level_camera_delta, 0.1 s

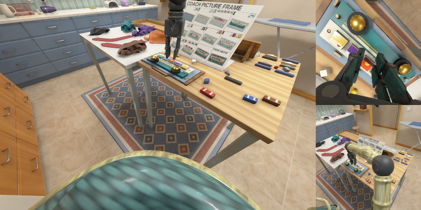R 76 234 579, 0 100 0, -93 0 36, 27. Base. Camera 1135, 0 74 67, 100 0 0

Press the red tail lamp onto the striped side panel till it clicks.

R557496474500482500501 B500500500
